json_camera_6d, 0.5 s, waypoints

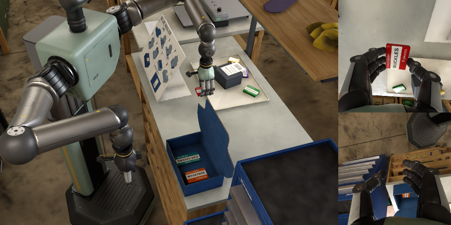R -150 234 1232, 1 69 72, -18 -71 68, 37, tips 0 -28 145, 23 26 146, 0 26 147, -23 27 147. L 170 -111 1632, 1 72 69, -25 -67 70, 44, tips 0 36 144, 23 -26 146, 0 -26 147, -23 -27 147. Base. Camera 1225, -1 -70 -72
{"right": {"position": [-0.150, 0.234, 1.232], "rotation": [-0.984, 0.134, -0.121, -0.181, -0.709, 0.682], "gripper": 0.037, "thumb": [0.000, -0.028, 0.145], "index": [0.023, 0.026, 0.146], "middle": [0.000, 0.026, 0.147], "ring": [-0.023, 0.027, 0.147]}, "left": {"position": [0.170, -0.111, 1.632], "rotation": [-0.968, 0.183, -0.171, -0.250, -0.668, 0.701], "gripper": 0.044, "thumb": [0.000, 0.036, 0.144], "index": [0.023, -0.026, 0.146], "middle": [0.000, -0.026, 0.147], "ring": [-0.023, -0.027, 0.147]}, "base": [0.000, 0.000, 0.000]}

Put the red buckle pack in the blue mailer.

{"right": {"position": [-0.151, 0.234, 1.232], "rotation": [-0.984, 0.134, -0.121, -0.181, -0.709, 0.682], "gripper": 0.037, "thumb": [0.000, -0.028, 0.145], "index": [0.023, 0.027, 0.146], "middle": [0.000, 0.027, 0.147], "ring": [-0.023, 0.027, 0.147]}, "left": {"position": [0.042, -0.014, 1.537], "rotation": [-0.959, 0.197, -0.205, -0.284, -0.658, 0.697], "gripper": 0.029, "thumb": [0.000, 0.010, 0.137], "index": [0.023, -0.013, 0.143], "middle": [0.000, -0.012, 0.143], "ring": [-0.023, -0.013, 0.143]}, "base": [0.000, 0.000, 0.000]}
